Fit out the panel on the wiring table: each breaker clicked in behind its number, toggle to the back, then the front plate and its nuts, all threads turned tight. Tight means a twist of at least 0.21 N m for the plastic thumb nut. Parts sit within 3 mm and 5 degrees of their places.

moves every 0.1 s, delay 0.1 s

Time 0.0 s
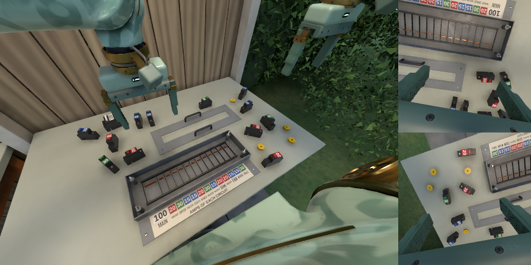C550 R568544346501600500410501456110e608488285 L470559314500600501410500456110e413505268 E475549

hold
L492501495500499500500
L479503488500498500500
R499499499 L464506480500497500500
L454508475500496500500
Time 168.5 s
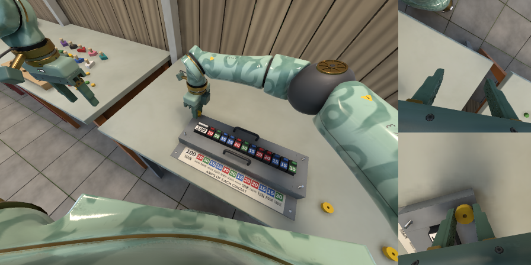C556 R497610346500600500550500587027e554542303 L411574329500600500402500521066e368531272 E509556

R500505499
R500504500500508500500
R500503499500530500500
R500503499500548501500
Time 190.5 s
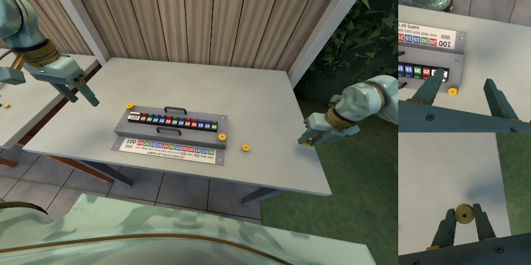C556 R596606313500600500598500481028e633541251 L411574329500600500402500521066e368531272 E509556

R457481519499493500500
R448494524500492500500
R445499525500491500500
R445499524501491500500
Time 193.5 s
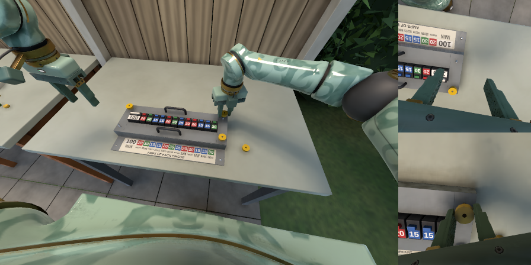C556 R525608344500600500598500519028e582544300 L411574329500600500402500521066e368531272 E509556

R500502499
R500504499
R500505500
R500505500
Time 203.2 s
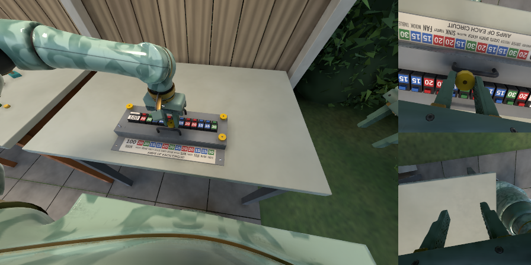C556 R610576300500600500496500400050e637536234 L472597326501600500402501519029e405527312 E509556

L440501508
L440501508500501501500
L440501507
L440501508
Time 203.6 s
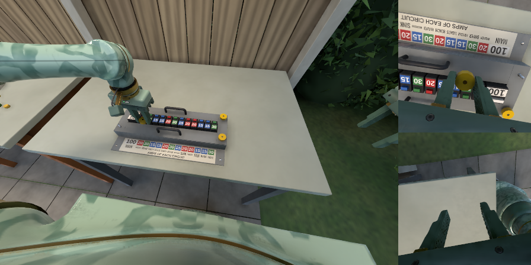C556 R610576300500600500496500400050e637536234 L446597329501600500402501520029e384531297 E509556

L441501508
L443502508
L456510505
L472518503
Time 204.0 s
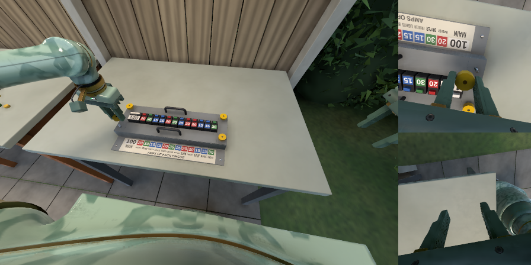C556 R610576300500600500496500400050e637536234 L422598333501600501402501520029e372534282 E509556

L487519501
L496514500
L499507500500500500500
hold
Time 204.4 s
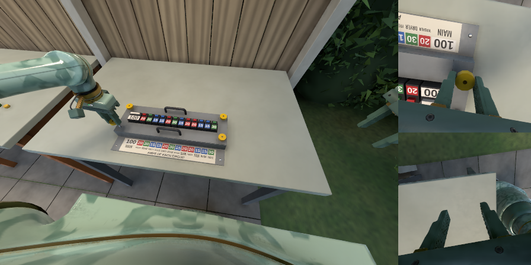C556 R610576300500600500496500400050e637536234 L417605333500600500402500520029e370537278 E509556

hold
hold
L503502503
L504505505
L503504504
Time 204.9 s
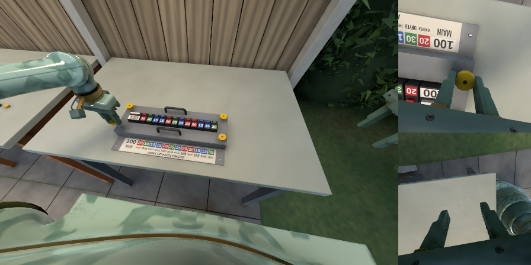C556 R610576300500600500496500400050e637536234 L417605334500600500402500520029e371537279 E509556

hold
hold
hold
hold
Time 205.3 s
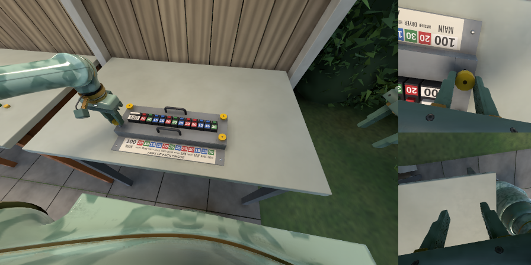C556 R610576300500600500496500400050e637536234 L418607335500600500402500520029e371537281 E509556

L500500499
L499501498
L499503499
L500505500
L500506500
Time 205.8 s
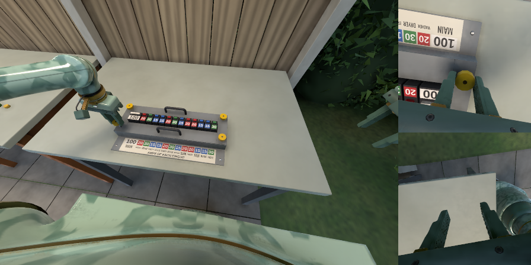C556 R610576300500600500496500400050e637536234 L418608335500600500402500520029e371538280 E509556

L500505499
L500505499
L500505499
L500505500
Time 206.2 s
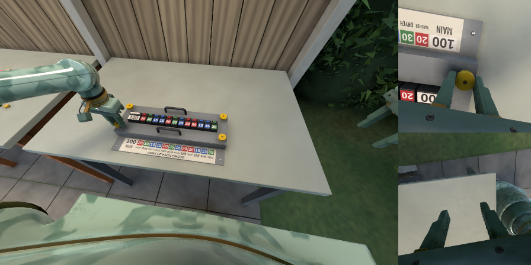C556 R610576300500600500496500400050e637536234 L418610335500600500402500520029e371538281 E509556

L499504500500509500500
L499502499499530500500
L499501499499547499500
L499501499500554499500
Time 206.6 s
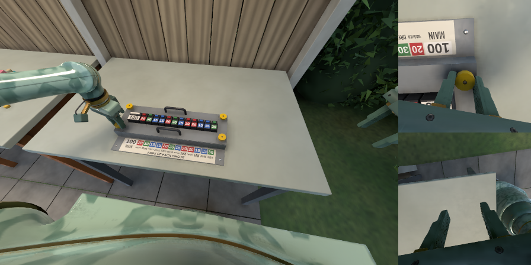C556 R610576300500600500496500400050e637536234 L418611335500600500412500548029e371539281 E509556

L499501500500556499500
L498501500499556499500e500500500
L498501500499555499500
L498501500499554500500
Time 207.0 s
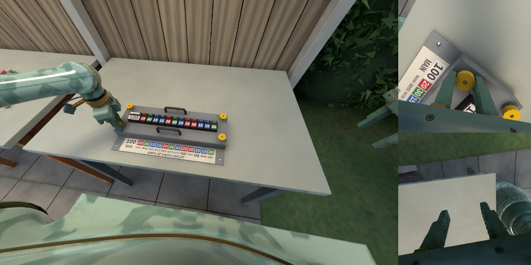C556 R610576300500600500496500400050e637536235 L418612335500600500478500597029e371540281 E509556

L498501501500555500500
L498501501500555500500
L498501501499555500500
L498501502499555499500e500499501
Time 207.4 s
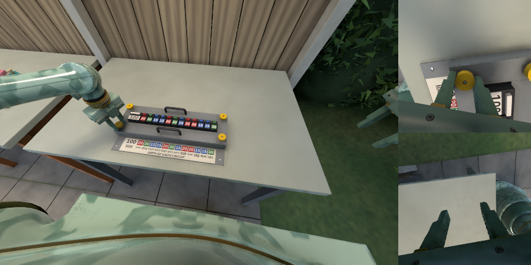C556 R610576300500600500496500400050e637536235 L418612335500600500557500582029e371541281 E509556

L498501502500546500500
L500500501500498500500
L500500501
hold
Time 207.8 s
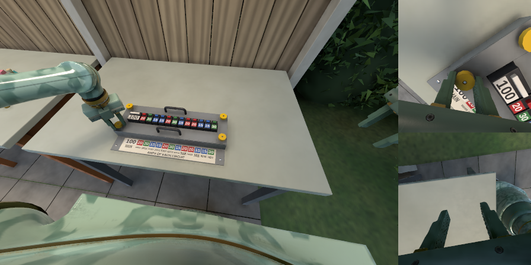C556 R610575299500600500496500400050e637536234 L418611334501600499580500561029e371541281 E509556

hold
hold
hold
L500500500500500500500
hold
hold
hold
hold
L500500500500500500522
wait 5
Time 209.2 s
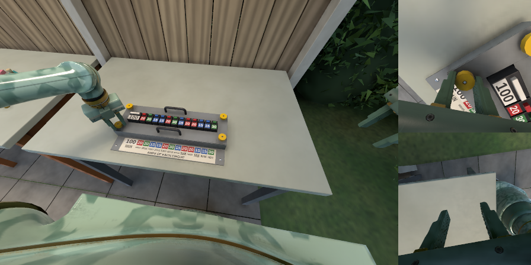C556 R610575299500600500496500400050e637536234 L418611334501600499579500561029e371541280 E509556

hold
hold
R494501501500495500500 L500491500500499500500
R484503504500485500500 L500476500
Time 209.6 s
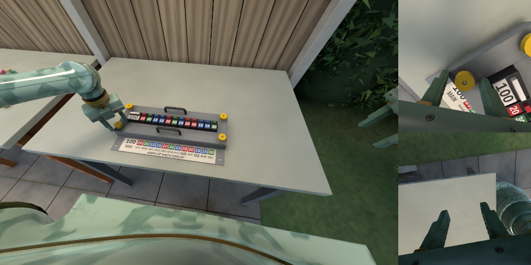C556 R610575299500600500497500400050e637536234 L418611334500600499579500561051e371541280 E509556

R475505506500474500500 L500474500500493500500
R469507507500464500500 L500485500500483500500
R468507507500459500500 L500495500500473500500
R470506508501457500500 L500497500500464500500
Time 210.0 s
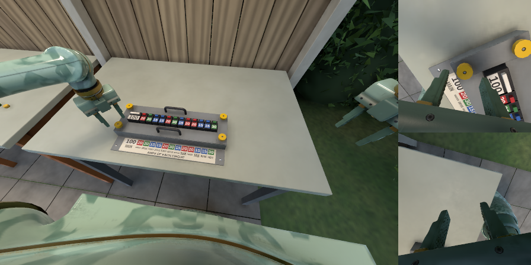C556 R599578302500600499541499409050e636536241 L418603334501600500566500575051e371538279 E509556

R472506507501457500500 L500497500500458501500
R473505506500456500500 L500496499500455501500
R475505506500456500500 L500497500500455500500
R476505506500456500500 L500497500500455500500
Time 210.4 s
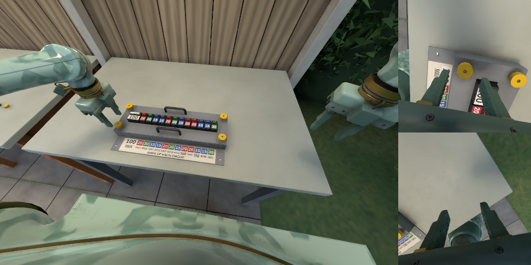C556 R586581305501600500589499454050e633536250 L418601334501600500508500600051e370538279 E509556

R476505505500456500500 L500497499500455501500e499495499
R477505505500456501500 L500497499500454501500
R478504505501456501500e492494516 L500497500500454501500
R478504505501457500500 L500497500500455500500
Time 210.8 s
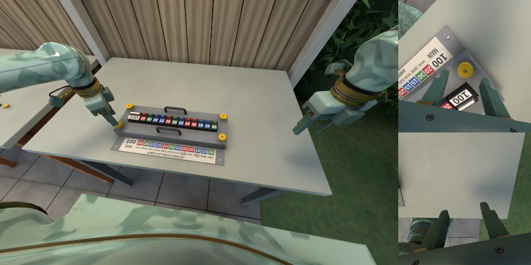C556 R576583308500600499598500519050e630535259 L418600334500600500443500582051e370536279 E509556

R478504506500456500500 L500497500500455500500
R478505505500456500500 L500498500500455500500
R479505505500457500500 L500498500500455501500
R479504505500456501500 L500497499500454501500e499494499
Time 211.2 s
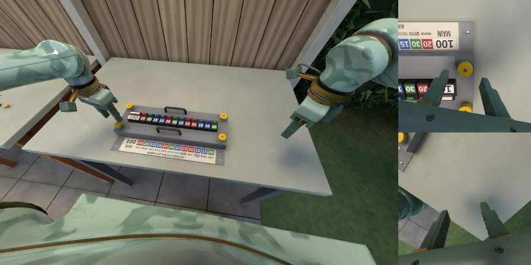C556 R566585310501600500565500576050e625532267 L418599334500600500404500527051e371536279 E509556

R478504505500456501500 L500497499500455500500
R478505505501456500500 L500496500500455500500
R478505506501456500500 L500497500500455500500
R478504506500456500500 L500497499500455500500
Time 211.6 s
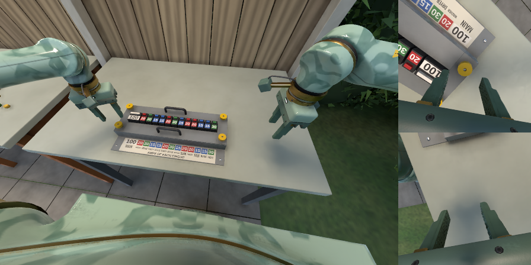C556 R557588313500600500503500600050e620531275 L418598335500600500409500459051e371534279 E509556

R477504505500457500500 L500497499500456500500
R476504505500456500500 L500496499500460501500
R476505506500456500500 L500498499500468501500
R475506506500456501500 L499502499500479500500
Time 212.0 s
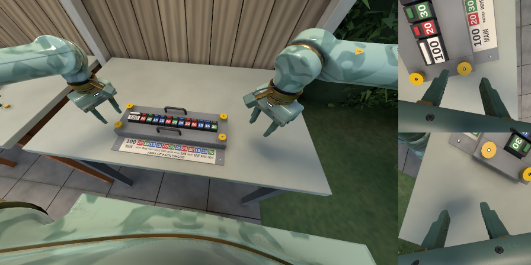C556 R546590315501600500439501580050e612528283 L418597334500600500450500413051e371534279 E509556

R473506507500456501500 L499506500500490500500
R471506507501456500500 L499510499500496500500
R469506508501458500500 L500509499
R469506507500462500500
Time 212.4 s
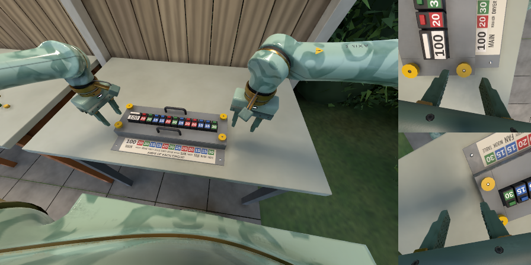C556 R534593318500600500403500525050e601527290 L418600334500600500464500407051e371534279 E509556

R472508507500470500500
R477511505500480500500
R485513503501490501500
R494512501501497501500 L500500500
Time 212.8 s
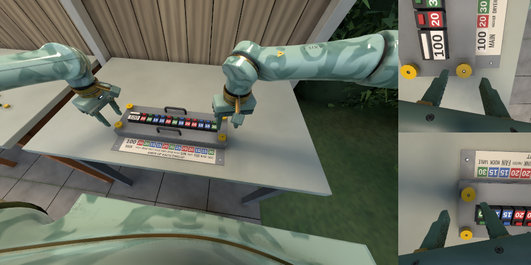C556 R522597321501600499401500485050e590527297 L418601334500600500464500407051e371534279 E509556

R500509500
R501504500500500500500
hold
hold
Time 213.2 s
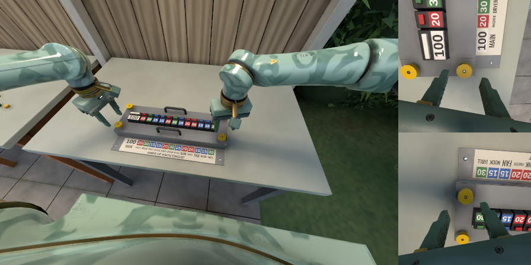C556 R522601321500600500401500484050e588529297 L417601334500600500464500407051e371534280 E509556

hold
R499510494500494500496 L500507500500495500495
R498520489500487500493 L500515500500490500493
R498523492500484500500 L500519500500488500500e502501504
R499520498501484500495 L500519500501487500495
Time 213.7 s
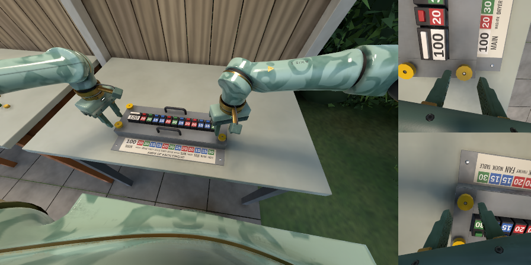C556 R521605319500600500403500475043e588531298 L418604334500600500471500404044e371535280 E509556

R501516500500484500500 L500515500501487500500
R500510499500489500484 L500510499500492500484
R500505499500515500500 L500505499500516500500
R501504499500541500500 L500504500500542500500
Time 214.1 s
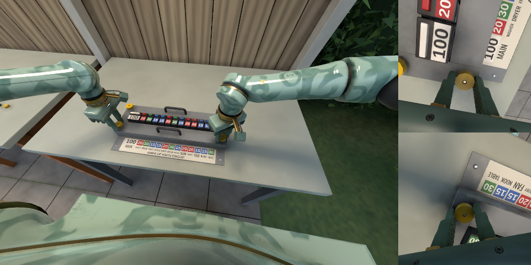C556 R521612318500600500411500454029e587534299 L418610335500600500487500401029e372536281 E509556

R501504499500553500500 L500504500500554499500
R500504499500556500492e504518499 L500503499500556499492
R500504499499556501500 L500503499500556500500
R500504499499557501500 L500503499499556500500e501499502
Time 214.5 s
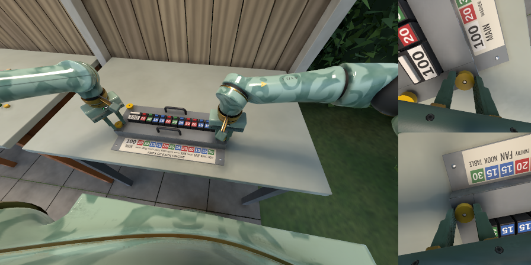C556 R521612319501600501403500523029e588538298 L418610335500600501426501433029e372537281 E509556

R500504499500556501500 L500503499499556500500
R500504499500556501500 L500503499500556499500
R500504499500556501500 L500503499499556499500
R500504499500557501500e502520496 L500503499499556500500
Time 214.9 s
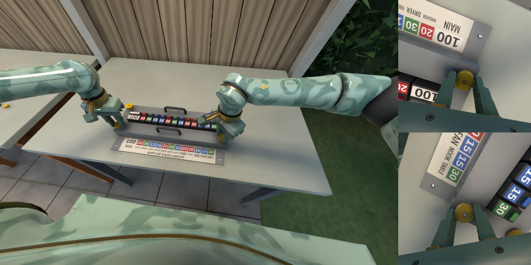C556 R521611318500600500452500587029e589544297 L417610335500600501401500510029e371537281 E509556

R500504499500556501500e501521496 L500503499499556500500
R500504499500556501500e500520496 L500503499499556499500
R500504499500556501500e500520496 L500503499499556499500
R500504499500556500500e499520496 L500503499499556500500
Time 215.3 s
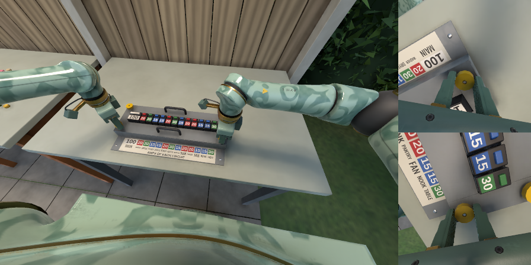C556 R521612319500600501533499594029e590552296 L418610335500600501441500581029e371538281 E509556

R500504499499556500500e498520496 L499503500499556500500
R500504499500556501500e498519495 L499503500499556499500
R500503499500556501500e498512497 L499503500499556499500
R500503499499556501500e500504499 L499503500500555500500
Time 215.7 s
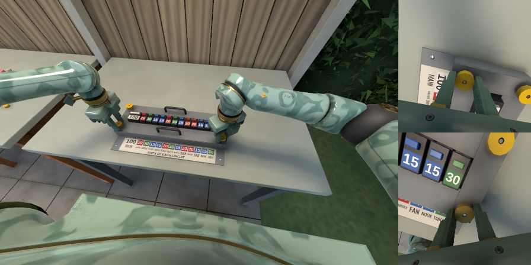C556 R521612319500600501592499538029e589559295 L418611335500600500522500598029e371539281 E509556

R500503499499557501500e500502500 L499503500500556500500
R500503499499556500500e500503499 L499502500499557500500
R500503499499556500500e499504499 L499502500500557500500
R500503499500557501500e500503499 L500502500500556499500
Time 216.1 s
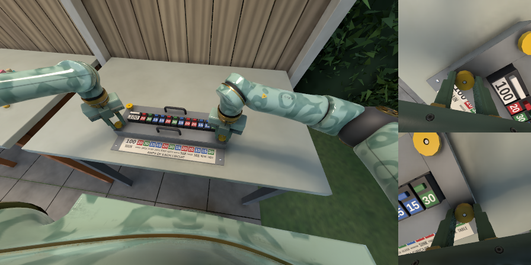C556 R521612318500600501591500458029e589560295 L418610335500600500587500550029e371540281 E509556

R500503499500557501500e501502499 L500502500499556499500
R500503499499556501500e501501499 L500502500500556499500
R500503499499556501500e500502499 L500502500500556499500
R500503499500553500500e500502499 L500502500500552499500
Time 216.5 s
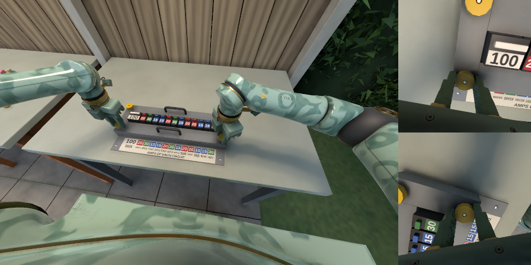C556 R521612319500600500529500404029e589560294 L418611335500600500595500469029e371541280 E509556

R500503499500533500500 L500502500500533499500
hold
R500503499500503500500 L500502500499503500500
hold
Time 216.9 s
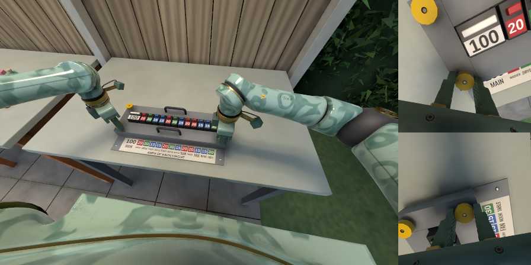C556 R521612319500600500480501402029e589560294 L418611335500600501569501427029e371541280 E509556

hold
R500500500500500500500 L500500500500500500500
hold
hold
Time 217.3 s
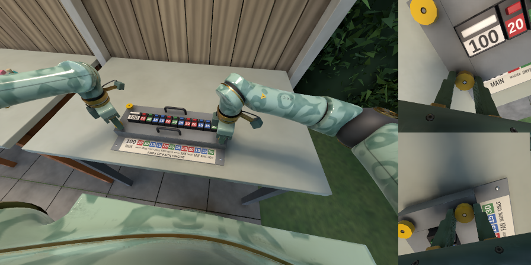C556 R521612319500600500479500402029e589560294 L418611334500600500568501427029e371541280 E509556

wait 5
R500500500500496500510 L500500500500496500510
R500501499500477500500 L500501500500477500500
R500502499500457500500 L500502500500457500500
R501501499500447500500 L500501499500447500500
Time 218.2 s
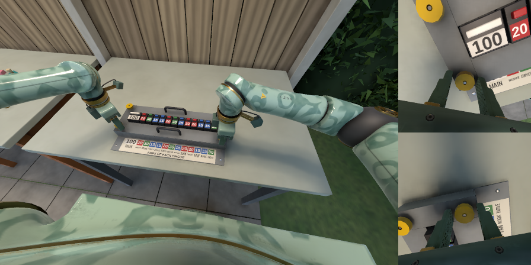C556 R521612318500600500494500400039e589559294 L418611335500600500579500438039e371541280 E509556

R501500500500445500500 L500500499500445500500
R500500500500446500500 L500500500500445501500
R500500499500446500500 L500500500500445501500
R500500499500445500500 L500499499501445501500e499495499
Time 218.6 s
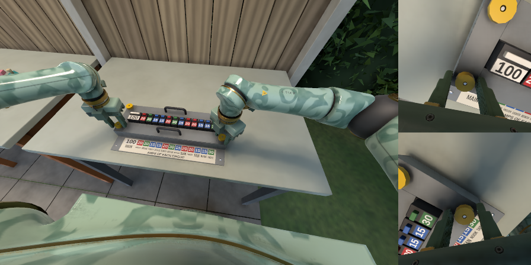C556 R521613318500600500569500427039e590552296 L417611335500600500599500515039e371541280 E509556

R500499500500445499500 L500499499501445501500
R500499500500445499500 L500500500500445500500
R500499500500445500500 L500500500500445500500
R500499500500445500500 L501500499500444501500
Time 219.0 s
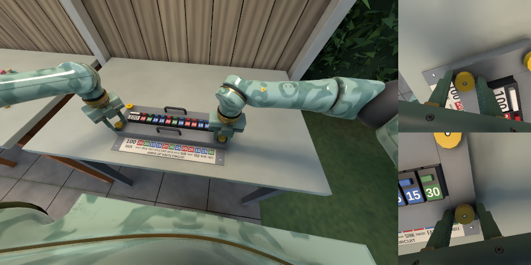C556 R521613318500600500600500502039e589545297 L417611335500600500555500583039e371540280 E509556

R501499499500445500500 L501499499500445501500
R501500500500445500500 L500499500500445500500e501496502
R500500500500445500500 L500500500500445500500
R500499500500445500500 L500500500500445501500
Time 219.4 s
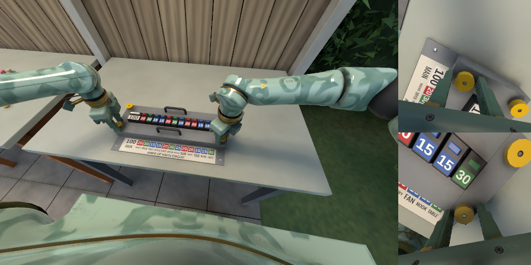C556 R521613318500600500565500576039e588539298 L418611335500600500475500597039e371539281 E509556

R500499499500446500500 L500499499500445501500
R500499499500446499500 L500499499501445501500
R500500500500445499500 L500500499500446500500
R500500500500445500500 L500500500500445500500e500495500
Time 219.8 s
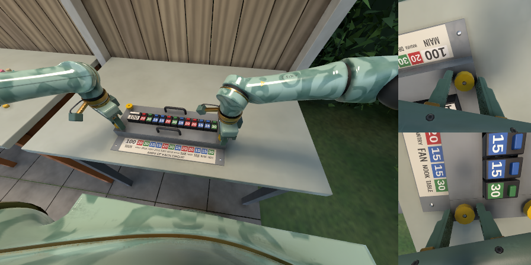C556 R521612318500600500487500599039e586533298 L417611334500600500411500546039e371538281 E509556

R500499500500445500500 L500500500500445501500
R500499500500445500500 L501499499500445501500
R500500500500445499500 L500500499500445500500
R500499500500445499500 L500500500501444500500
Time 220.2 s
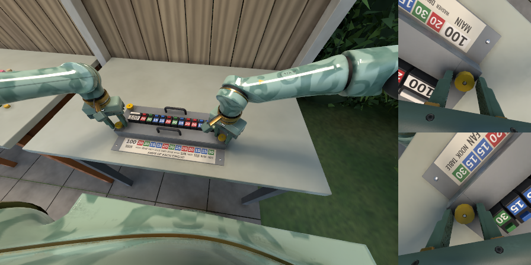C556 R521613319500600500418500557039e585529299 L418612335500600500406500465039e372537282 E509556

R500499499500453500484 L500499500500453501484
R500499499500491500500 L501499499500492500500
R501500499500533500500 L501499499500533499500e500499500
R501500499500552500500 L500500499500552499500
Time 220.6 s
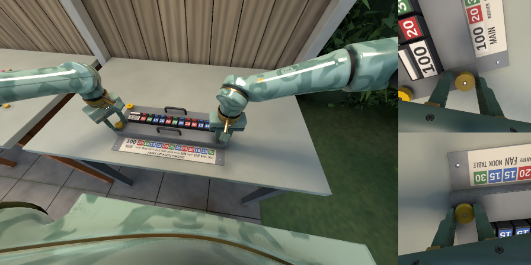C556 R521613318500600500400500506028e583526299 L418612335500600500438500422039e372537281 E509556

R500500499500555500500 L500499500500554500500
R500500499500555501493 L500500500500555500500
R500500499500555501500 L500499500500555500500
R500500500500556501500 L500499500500555499500
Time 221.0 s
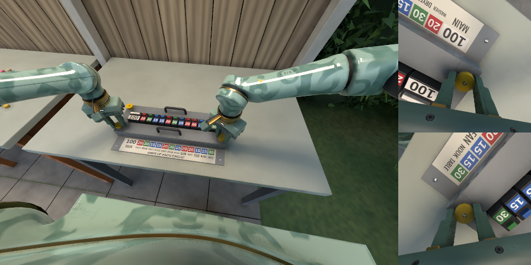C556 R521613318500600500435500576028e585530299 L418612335500600500400500491028e372538281 E509556

R500500500500555501500e506515499 L500499500500555499493
R500500500500554501500 L500499500500555500500e499499499
R500500500500555501500 L500499500500555499504
R500500500500556500500 L500499500500555499500
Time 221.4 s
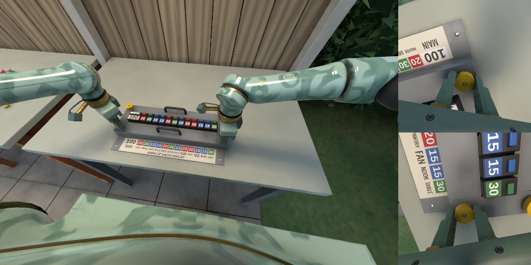C556 R521613318500600500513500599028e587535298 L418611334500600500426500568028e372539281 E509556

R500500500500555500500 L500499500500555499500
R500500500500554501500 L500499500500555500500
R500500500500555501500 L500499500500555500500
R500500500501555500500 L500499500500555499500e500499500
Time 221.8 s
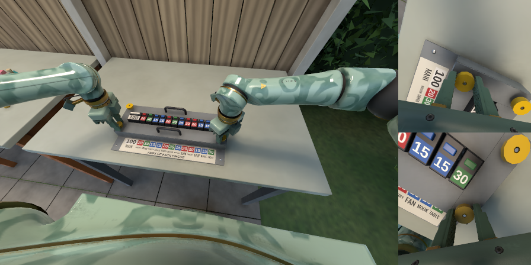C556 R521613318500600500583500556028e588540298 L418612335500600500501500600028e371540281 E509556

R500500500501555500500 L500499500499555499500
R500500500500555501500 L500499500500555500500
R500500500500555501500 L500499500500555500500
R500500500500554500500 L500499500500554500500
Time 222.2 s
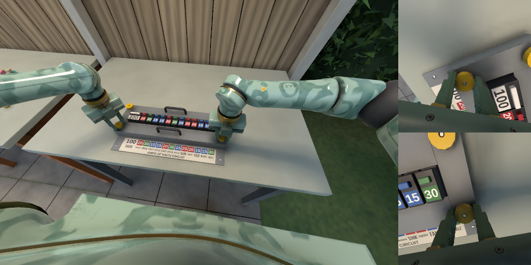C556 R521613318500600500597500475028e589546297 L418612334500600500575500566028e371540280 E509556

R500500500500555500500 L500499500500555500500
R500500500501554501500e501520496 L499499500500555499500
R500500500501554500500 L500499500500555499500e500499500
R500500500500555500500 L500499500500555500500
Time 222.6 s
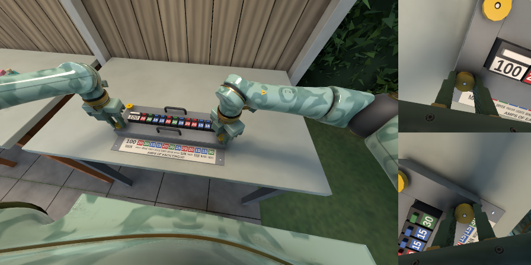C556 R521612318500600500547500412028e590554296 L418611334500600500599500488028e371541280 E509556

R501500499500551501500 L499499500500551500500
R501500499500532501500 L499499500500532500500
R501500499500511500500
hold
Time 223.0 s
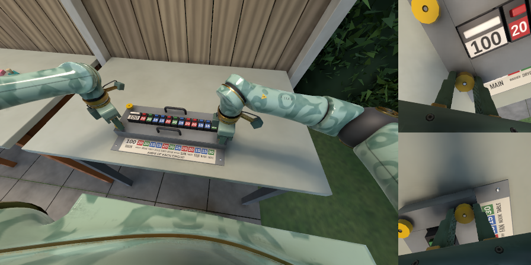C556 R521612318500600500480500402028e589560294 L418612334500600500569500428028e371542280 E509556

L499498500500500500500
hold
R500500500500500500500 L500499500
hold
hold
